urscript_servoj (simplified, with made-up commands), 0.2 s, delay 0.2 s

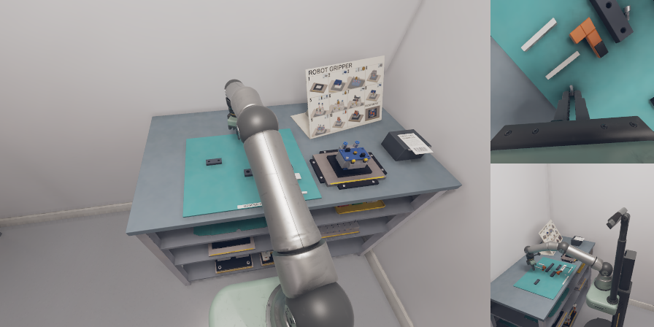R joints -9 62 -9 50 4 72 126, 724 48 29, -6 -9 -99, -84 54 0, 9. Torso joints 531. Base. Head -9 49. Camera 10 138 660, 65 -10 -75, -15 -99 0
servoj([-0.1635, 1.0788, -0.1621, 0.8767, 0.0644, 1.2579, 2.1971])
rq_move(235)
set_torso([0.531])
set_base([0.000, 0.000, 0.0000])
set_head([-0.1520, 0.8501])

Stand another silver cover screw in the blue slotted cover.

servoj([-0.1640, 1.0580, -0.1652, 0.8630, 0.0643, 1.2928, 2.1951])
rq_move(255)
set_head([-0.1541, 0.8491])
